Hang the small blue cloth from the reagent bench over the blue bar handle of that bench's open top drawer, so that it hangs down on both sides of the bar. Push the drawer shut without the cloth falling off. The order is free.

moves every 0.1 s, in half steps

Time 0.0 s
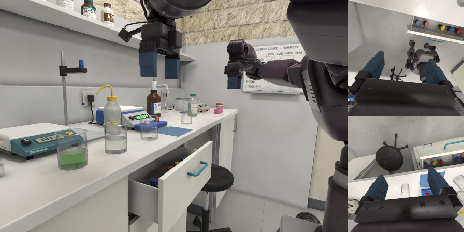C508 R569498479500600500453500411094e621470547 L491491371500600501546499589094e525459292

R500500500500500500465
R486506500500506500500
R465514501500514500500
R435524502500524500500
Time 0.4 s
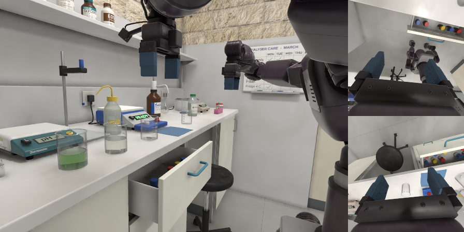C508 R565500479500600500448500415085e619471546 L491491371500600501546499589094e525459292

R408534504500532500500
R389542505500540500500
R381550503500544500500
R381556503501546502500
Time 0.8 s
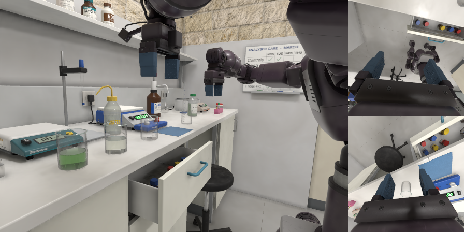C508 R543509480501600499426500432059e605477541 L491491371500600501546499589094e525459292

R381562503501546502500
R389566505501546502500
R400568503501544502500
R421560503501536502500
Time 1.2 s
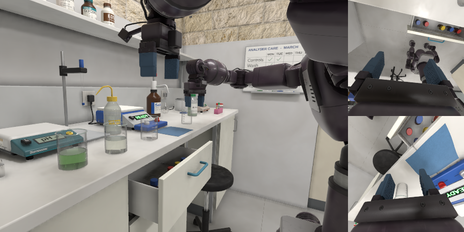C508 R521522481501600500409501458059e592484533 L491491371500600501546499589094e525459292

R442546502499526503500
R466528503499516503500
R484512501
hold
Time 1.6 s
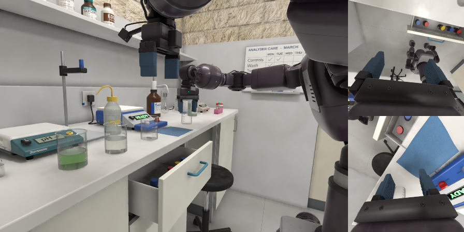C508 R515527481500600500406500467059e588487529 L491491371500600501546499589094e525459292

hold
R500504500
R497524499
R496546498500502500500
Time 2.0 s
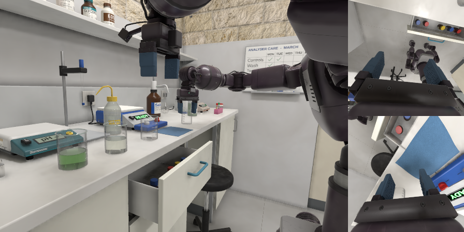C508 R515530481500600500406500467059e588488529 L491491371500600501546499589094e525459292

R492570495500504500500
R491578497
R493572497500502500500
R496556500
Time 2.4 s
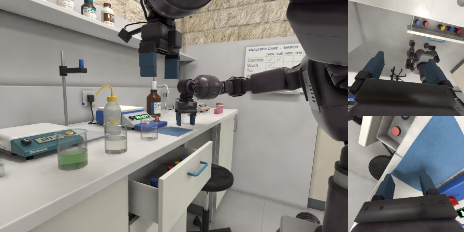C508 R514543480500600500405500469059e587495527 L491491371500600501546499589094e525459292

R498540501
R500530500
R502518499
hold
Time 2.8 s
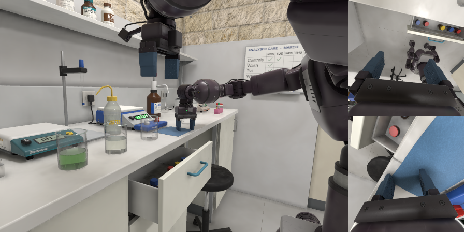C508 R513549480500600500405500469059e587499526 L491491371500600501546499589094e525459292

R500502500
hold
hold
R500506500
R500508500
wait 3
R500506500500500500490
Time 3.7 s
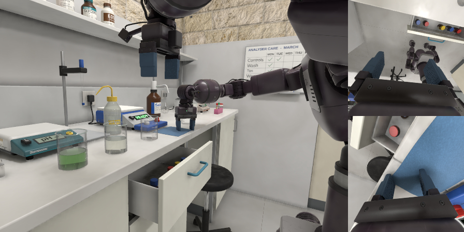C508 R513549480500600500405500469059e587499526 L491491371500600501546499589094e525459292

R500506500500500500490
R500506500500500500490
hold
R500506500502500499490
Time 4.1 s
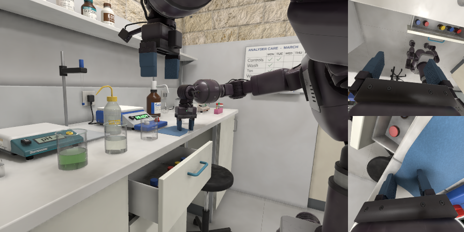C508 R513549480500600500405500469049e587499526 L491491371500600501546499589094e525459292

R500506500502500499490
R500506500500500500490
R500506500500500500490
R501506502500500500490
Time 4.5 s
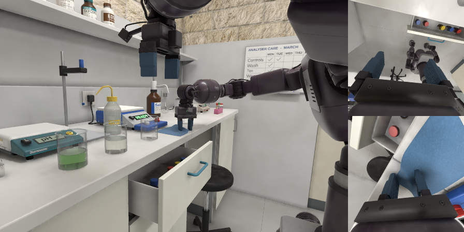C508 R513549480499600500405500469039e587499526 L491491371500600501546499589094e525459292

R501506502500500500490
R501506502500500500490
R500506500501500497490
R500506500501500497490
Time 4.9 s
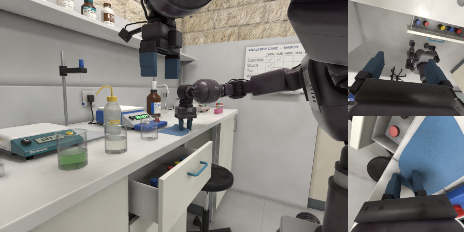C508 R513549480500600500405500469029e587499526 L491491371500600501546499589094e525459292

R500506500500500500490
R501506502500500500490
R501506502500500500490
R501506502502500499493
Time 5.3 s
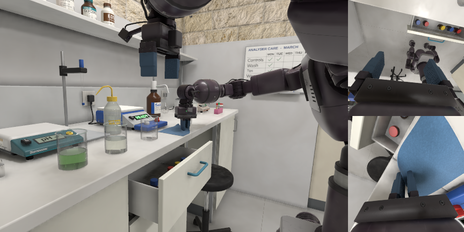C508 R513549480500600500405500469010e587499526 L491491371500600501546499589094e525459292

R501506502500500500495
hold
hold
R500506500502500499500
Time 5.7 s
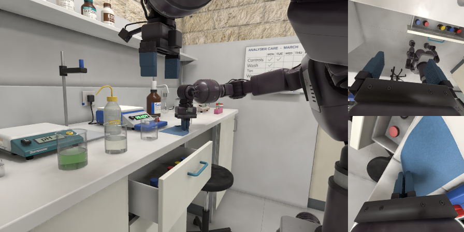C508 R513549480499600500405499469003e587499526 L491491371500600501546499589094e525459292

hold
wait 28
R501502502
R500484500500506500500
R500458500500512500500
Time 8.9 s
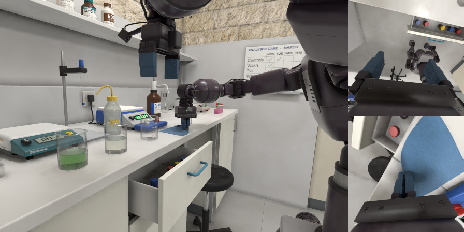C508 R513548480500600500404500472003e587498526 L491491371500600501546499589094e525459292

R498424494500518500500
R499402487500524500500
R497390476500528500500
R498392468500532500500
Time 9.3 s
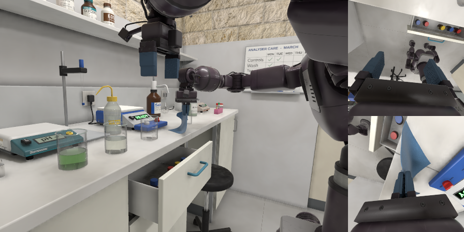C508 R513528477500600500401500489003e585490526 L491491371500600501546499589094e525459292

R506404446500536500500
R514422422500538500500
R520448402499534498500
R523468391499530498500e459478455
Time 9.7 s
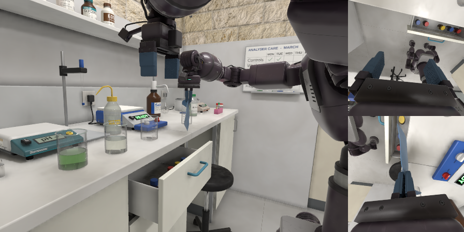C508 R515514464500600500401500511003e579482521 L491491371500600501546499589094e525459292

R525486384500530500500e460464452
R527494383500530500500e459466448
R530498383500530500500
R528504387500530500500
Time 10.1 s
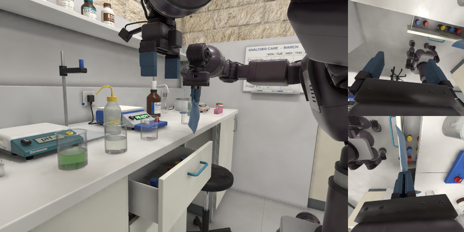C508 R521512437500600500406500534003e571476510 L491491371500600501546499589094e525459292

R521514396500528500500
R513528409500524500500
R505544430500514500500
R499556453
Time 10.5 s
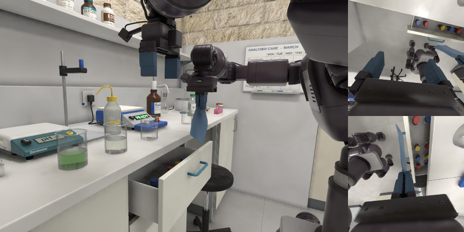C508 R524518420500600501411499546003e564478498 L491491371500600501546499589094e525459292

R495558470497502499500
R493548481
R496530491
hold
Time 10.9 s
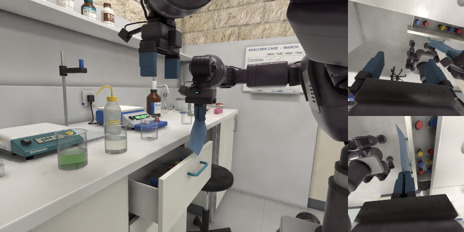C508 R523527416500600500412500547003e562484494 L491491371500600501546499589094e525459292

hold
hold
hold
hold
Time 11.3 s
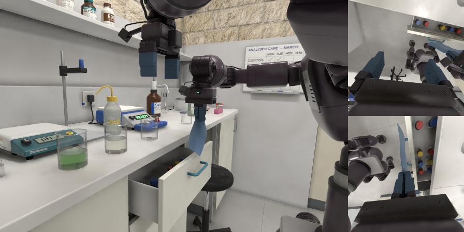C508 R523526417500600500412500547003e562484494 L491491371500600501546499589094e525459292

R500500500
hold
hold
hold
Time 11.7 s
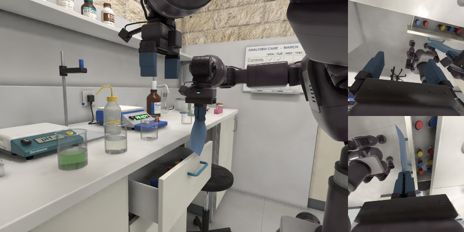C508 R523526417500600500412500547003e562484494 L491491371500600501546499589094e525459292

hold
hold
hold
R495516503504500507500
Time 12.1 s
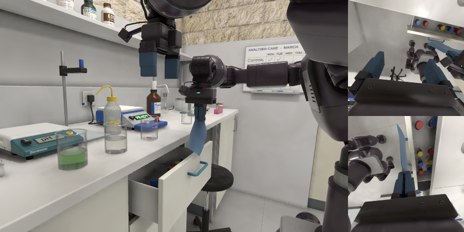C508 R523527417500600500412500547003e562484494 L491491371500600501546499589094e525459292

R493532507509500513500
R491546508511500521500
R491550508512500526500
R496554505517500530500
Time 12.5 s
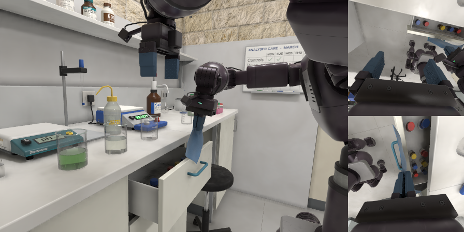C508 R521536418485598508413483546003e563486494 L491491371500600501546499589094e525459292

R503552501518500531500
R511548495517500534500
R515542493517500534500
R518540491516500532500
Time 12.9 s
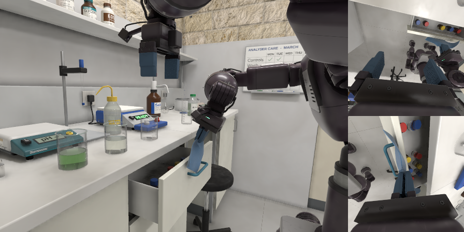C508 R523545417462590520420457542003e562488492 L491491371500600501546499589094e525459292

R519538488518500531500
R521538489516500528500
R521540489513500527500
R516544492510500520500
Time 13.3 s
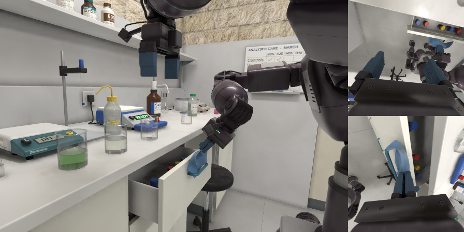C508 R527552415447580528429440537003e560491486 L491491371500600501546499589094e525459292

R511548495506500510500
R502548499502500503500
R500548500
R500544500
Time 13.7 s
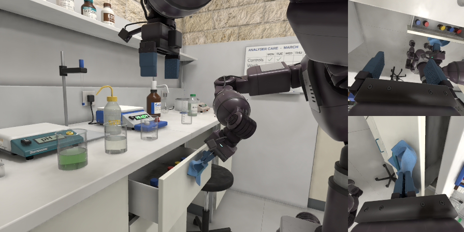C508 R528563415443577530432436535003e560497482 L491491371500600501546499589094e525459292

R503542498
R507534496
R511528495
R509516496
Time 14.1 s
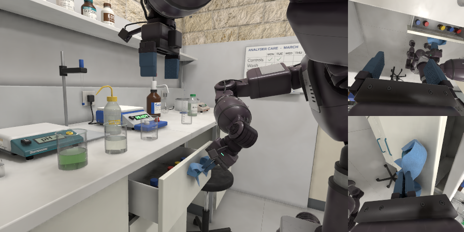C508 R529570414443577530432436536003e561501481 L491491371500600501546499589094e525459292

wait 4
R498500501500500500540
R500500500500500500540
R500500500500500500540
R500500500501500502540
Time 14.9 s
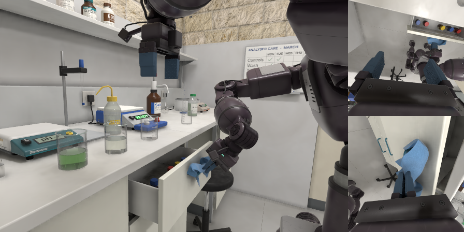C508 R530570414443577530432436536005e561502481 L491491371500600501546499589094e525459292

R500500500501500502540
R500500500500500500540
R500498500500500500540
R500500500500500500540
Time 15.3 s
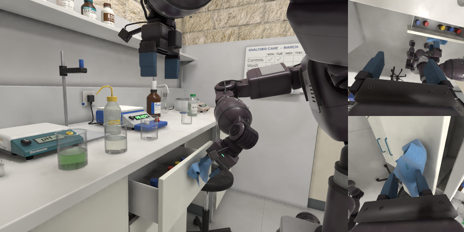C508 R530570414443576530432436535043e561502481 L491491371500600501546499589094e525459292

R500500500500500500540
R500500500500500500540
R500500500500500500527
hold
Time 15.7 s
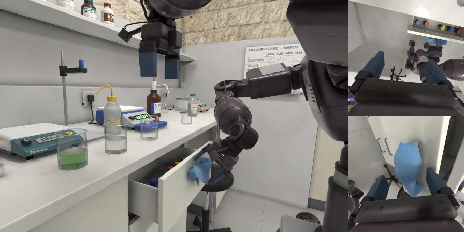C508 R530570414443576530432435535094e561502481 L491491371500600501546499589094e525459292

hold
hold
hold
hold
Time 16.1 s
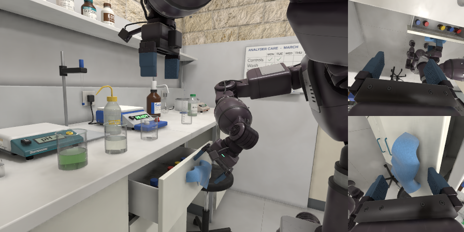C508 R530570414443576530432436535094e561502481 L491491371500600501546499589094e525459292

hold
hold
hold
hold
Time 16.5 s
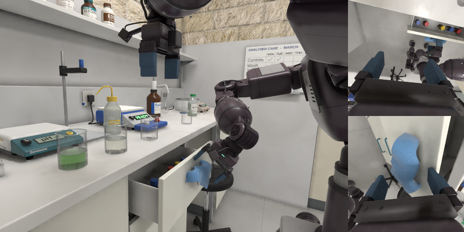C508 R530570414443576530432436535094e561502481 L491491371500600501546499589094e525459292

hold
hold
hold
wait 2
R517492496
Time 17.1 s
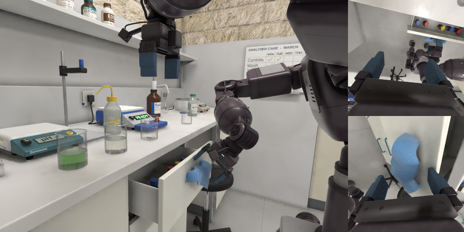C508 R530570414443576530432435535094e561502481 L491491371500600501546499589094e525459292

R533484496
R547480499
R547482510501498502500e497474507
R548490538500494504500e497456521
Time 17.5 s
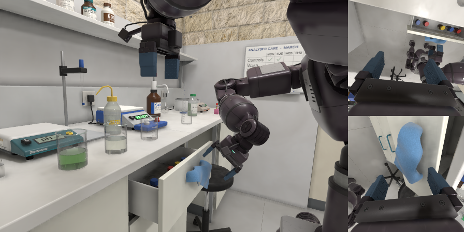C508 R538567414443576530432435535094e561500481 L491491371500600501546499589094e525459292

R548496567503490508500e506458546
R550506589504488509500e517474567
R549512595505488511500
R542528592505486511500
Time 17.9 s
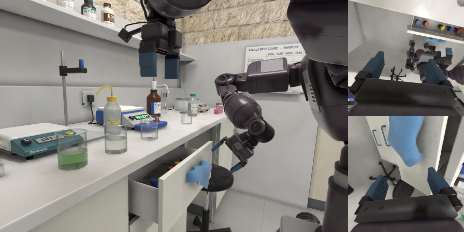C508 R549568432434571526435429527094e563493493 L491491371500600501546499589094e525459292

R535546584506486510500
R521562570504486509500e499484506
R509570551504488509500e458442420
R485556540504492507500e446424383
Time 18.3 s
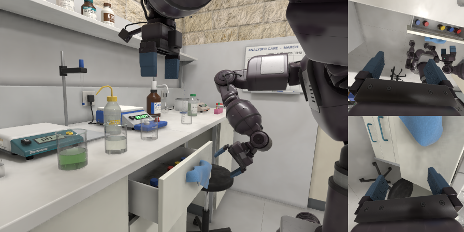C508 R553580445427565521438424519094e563489494 L491491371500600501546499589094e525459292

R471540536502496503500e464442399 L500500496
R462526534e482462443
R458514527500500500500e492472472 L499500503
R456502521e497474488
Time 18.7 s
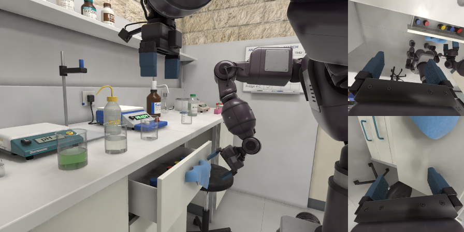C508 R546585451426564521438423518093e558480480 L491491371500600501546499589094e525459292

R454500520e497474492
R447500525e498472489
R442500528e496472486
R437500531e498472482
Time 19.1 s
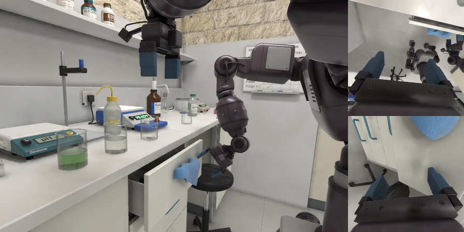C508 R535585457426564521438423518094e557475478 L491491371500600501546499589094e525459292

R437500531e497474481
R443498527e498482489
R455498522
R464500518
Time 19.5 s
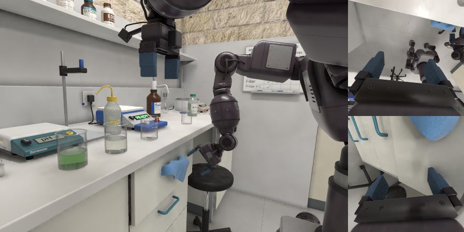C508 R525585462426564521438423518094e557471476 L491491371500600501546499589094e525460292

R471500514
R474500512
R476500511
R482500509
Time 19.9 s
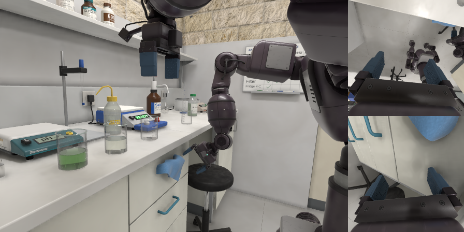C508 R520585464426564521438423518093e557471478 L491491371500600501546499589094e525459292

hold
hold
hold
R487500506501500497500
